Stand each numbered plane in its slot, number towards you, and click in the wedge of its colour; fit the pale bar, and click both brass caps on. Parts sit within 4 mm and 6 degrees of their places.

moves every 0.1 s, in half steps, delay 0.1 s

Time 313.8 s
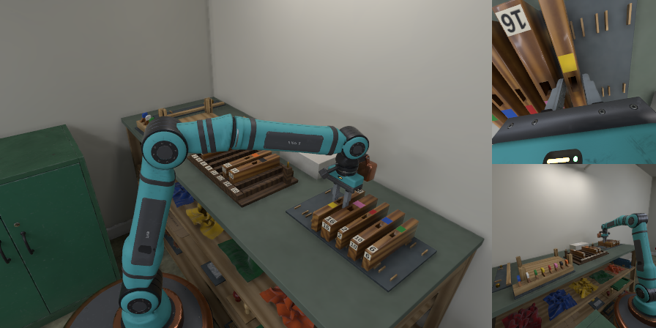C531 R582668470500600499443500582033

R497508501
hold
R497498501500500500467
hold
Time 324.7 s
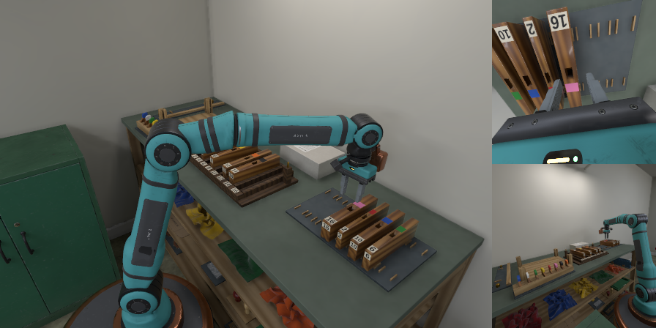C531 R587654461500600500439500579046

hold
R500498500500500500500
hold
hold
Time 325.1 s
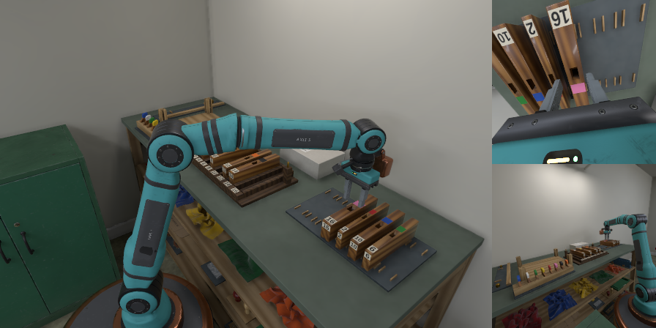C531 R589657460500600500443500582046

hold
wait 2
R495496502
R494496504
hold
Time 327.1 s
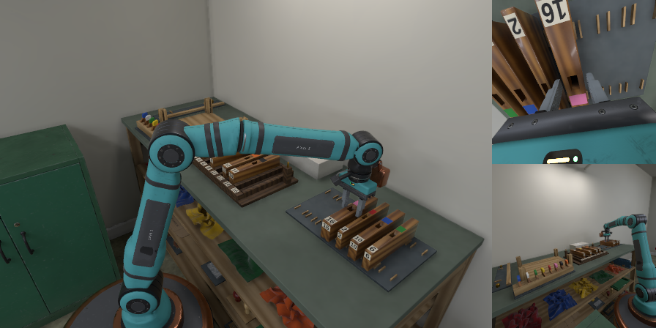C531 R588667460500600500443500582046

hold
hold
R497496501500498500460
R497496501500498500460
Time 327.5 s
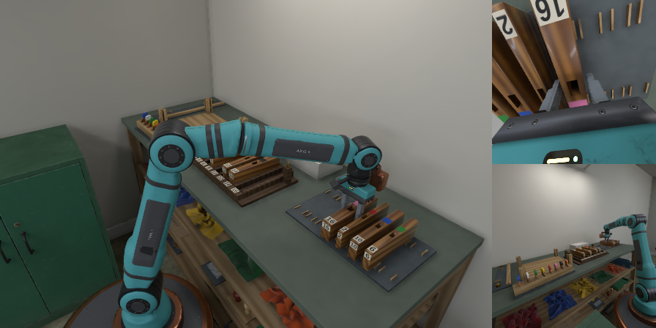C531 R588670460500600500443500582046

R497498501500500500464
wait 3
R497480501
R497460501
R497428503
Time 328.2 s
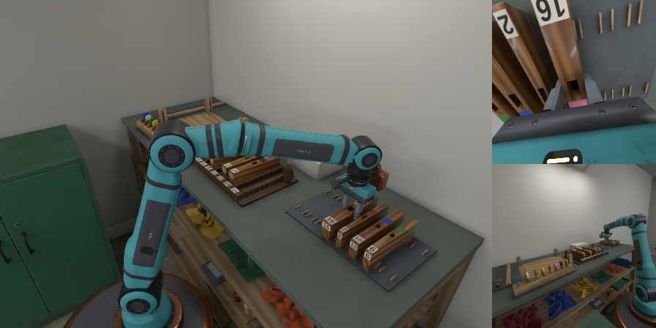C531 R589670460500600500442500582037

R491406505
R471398522
R446406544
R422420567
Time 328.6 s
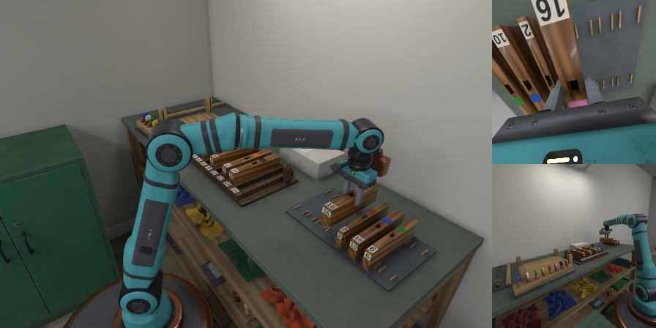C531 R586655462500600500443500582036

R411434577
R404444583
R401452584
R400456586
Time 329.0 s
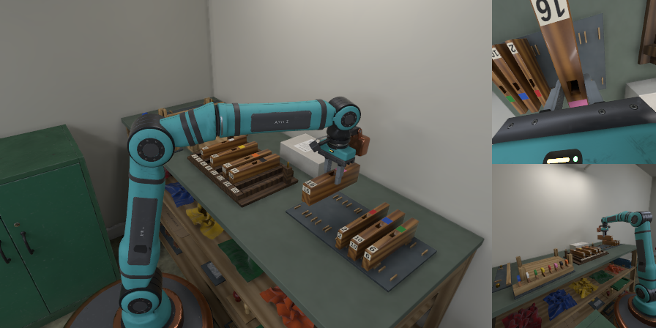C531 R571644476500600500443500582036

R400460588
R399462589
R397464589
R397464589
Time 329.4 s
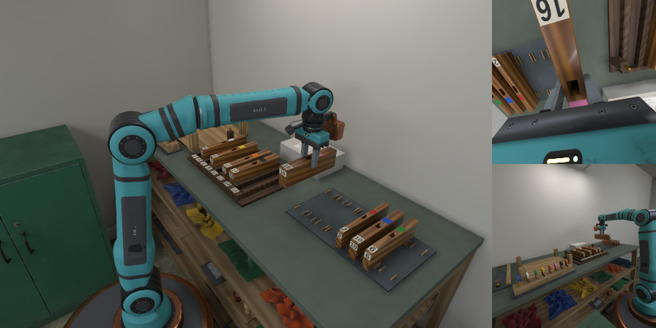C531 R553637491500600500443500582036

R400466588
R400470588
R398478587
R400502586
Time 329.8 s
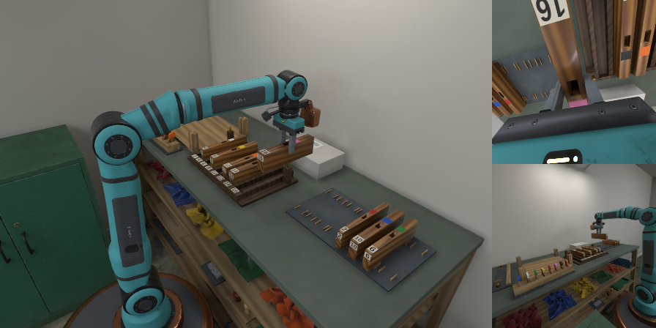C531 R536632506500600500443500582036

R406528582
R427566564
R448588545
R470586524
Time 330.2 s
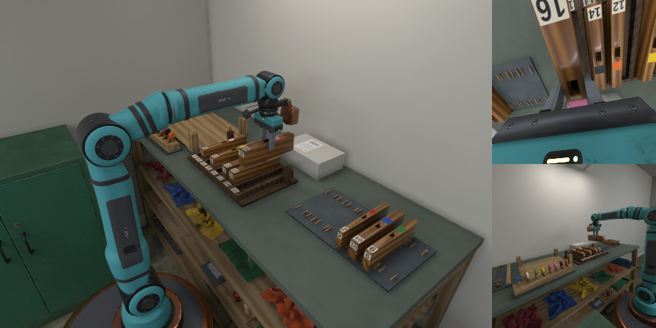C531 R521639520500600500442500582036

R486566512
R495536502
hold
hold
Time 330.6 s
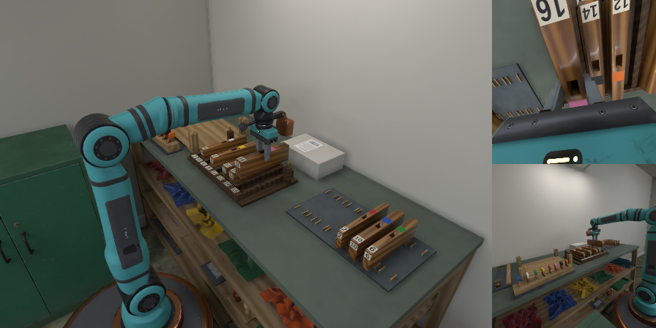C531 R518651522500600500443500582036

hold
hold
hold
hold
R499496497
hold
hold
R499494497
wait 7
R500508500
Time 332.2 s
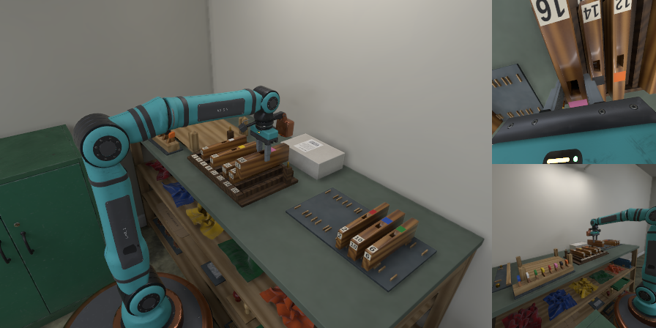C531 R518651522500600500443500582036

R501522498
R501540498
R499552497500498500500
R498556499
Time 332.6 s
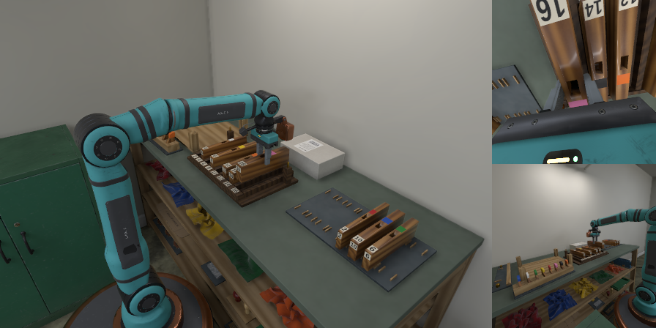C531 R519656522500600500443500582036

R498552499
R498542499
R499536497
R499526497
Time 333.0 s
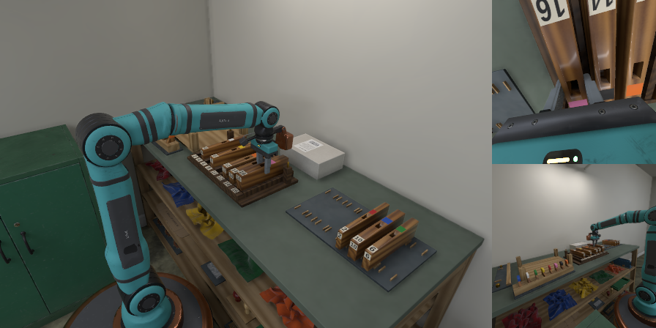C531 R519666522500600500442500581036

R498518499
hold
hold
hold
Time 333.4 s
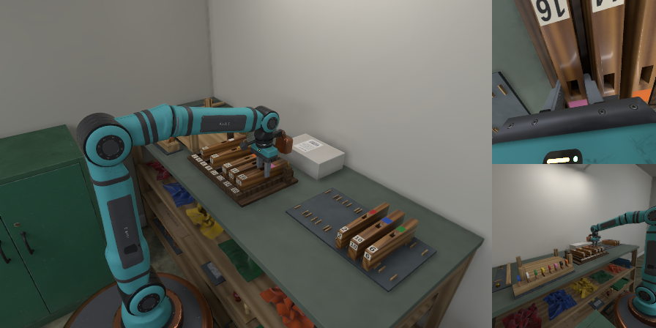C531 R519669522500600500442500581037

R498498499500500500510
R499498497500500500507
R499496497
R499482497
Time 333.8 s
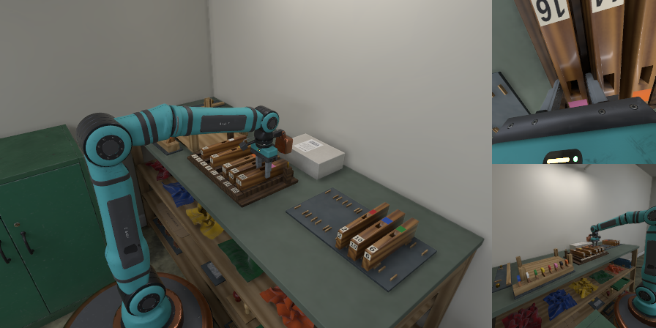C531 R519669522500600500442500581044

R498464499
R498438499
R505424493
R526424474
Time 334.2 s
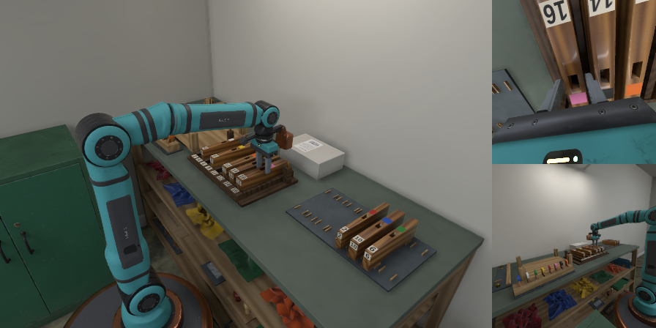C531 R519662522500600500442500581044

R552438450
R575458430
R588472416500502500486
R595482410
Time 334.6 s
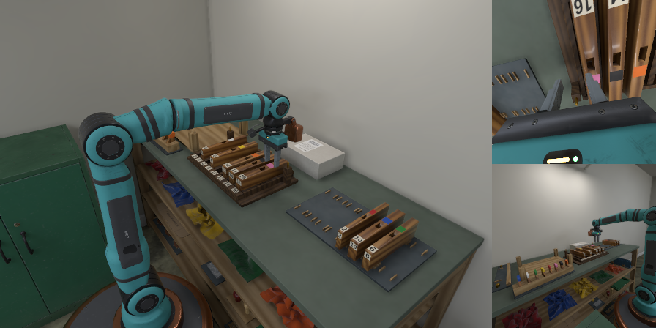C531 R528652513500600500442500581040

R596490406
R596494406
R596498406
R596500406
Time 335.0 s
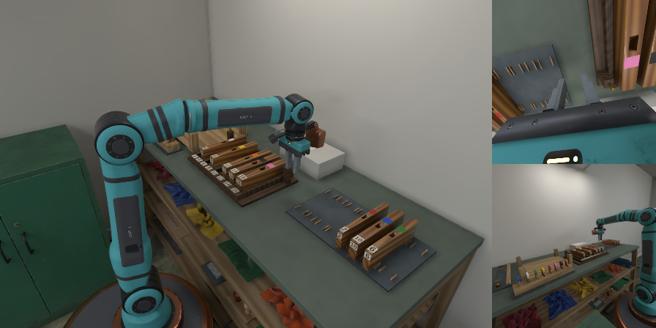C531 R545650497499600501443499582030

R598500407
R598502409
R598502409
R596502408
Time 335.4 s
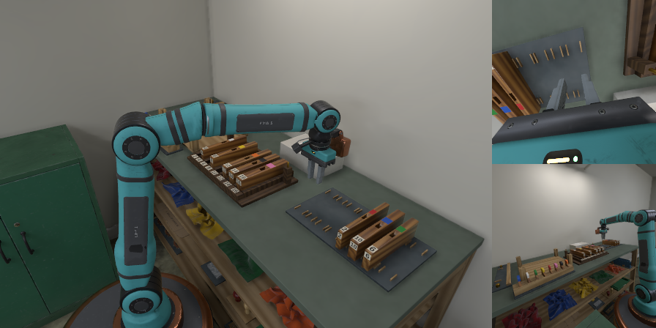C531 R563651481499600501443499582030

R596502408
R596502408
R595504410
R594508412
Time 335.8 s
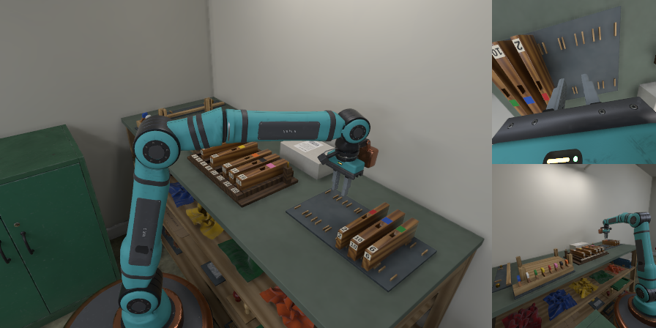C531 R581652465500600501442499582030

R587512418
R566518437
R541522461
R517516481
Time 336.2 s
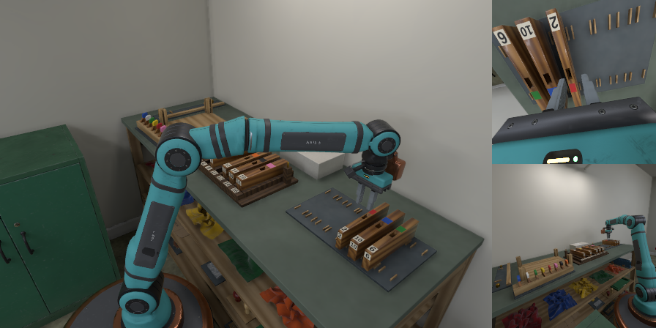C531 R595655451499600501443499582030

hold
hold
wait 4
R497496503
R494496504
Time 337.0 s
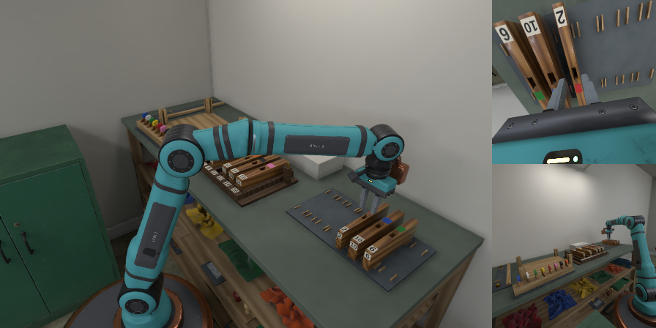C531 R597656449500600500442500582030

hold
hold
hold
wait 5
R497518501
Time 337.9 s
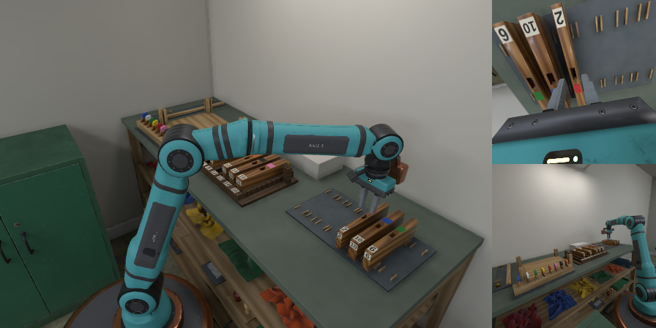C531 R596656450500600500442500582030

R499540502
R500558500
R500558500
R498548499
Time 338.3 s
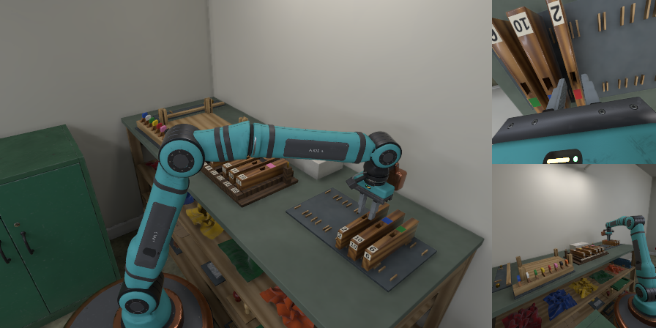C531 R597664450500600500442500582030

R496536500
R497520501
hold
hold
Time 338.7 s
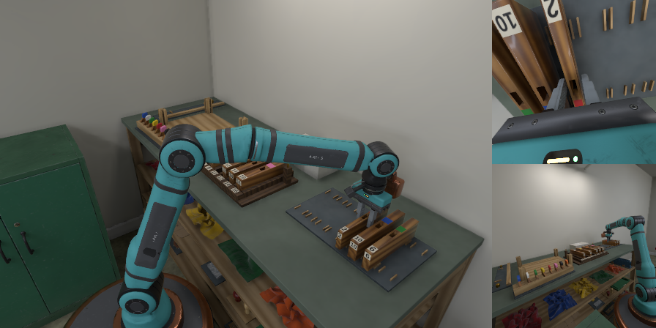C531 R597670450500600500442500582030

R497496501501500498471
hold
hold
hold
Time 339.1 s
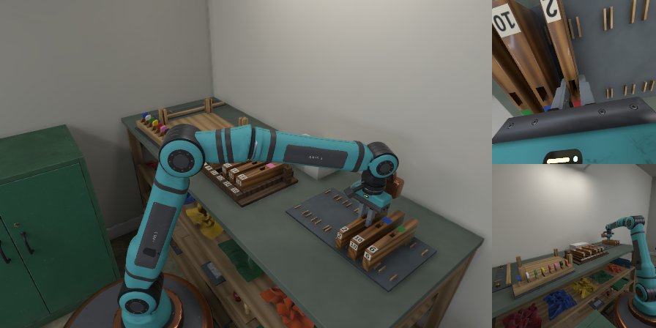C531 R597670450500600500442500582019

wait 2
R497478501
R497456501
R496420500
R491394505
